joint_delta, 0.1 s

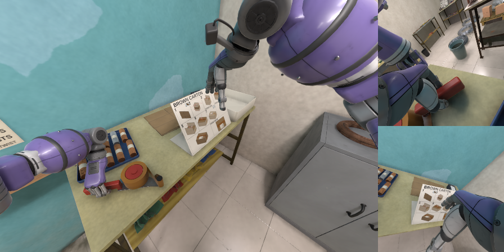R joints 112 48 -62 115 -108 100 -120, 475 -162 380, 0 0 -100, 100 0 0, 96, tips 15 -12 123, 21 106 124, 4 106 125, -13 107 122. L joints 88 35 -93 55 100 -105 -157, 453 286 24, 0 0 -100, 100 5 0, 17, tips 15 -28 125, 20 -59 126, 4 -59 126, -13 -59 122. Torso joints 496. Base. Camera 135 -16 543, 78 -15 -60, -19 -98 0

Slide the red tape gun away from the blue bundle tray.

L496516507530508510532486t502478493i500512496m500506498r501504499
